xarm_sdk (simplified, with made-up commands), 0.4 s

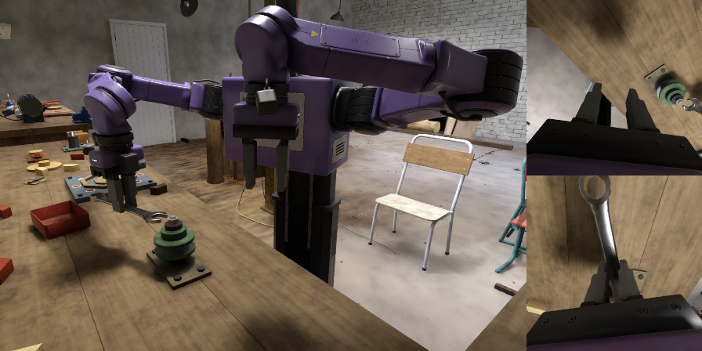R 493 -143 111, 0 0 -100, -100 0 0, 19. L 454 191 211, 1 -1 -100, 36 -93 1, 40. Base. Camera 874 454 379, -80 -51 -30, -54 84 -1
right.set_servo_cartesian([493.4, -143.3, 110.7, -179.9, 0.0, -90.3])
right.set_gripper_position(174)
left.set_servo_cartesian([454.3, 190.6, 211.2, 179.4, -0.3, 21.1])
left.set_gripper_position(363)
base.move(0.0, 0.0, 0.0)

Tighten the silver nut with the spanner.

right.set_servo_cartesian([493.1, -143.6, 111.0, -179.9, 0.0, -90.3])
right.set_gripper_position(13)
left.set_servo_cartesian([449.0, 226.3, 216.0, 179.9, 0.2, 34.1])
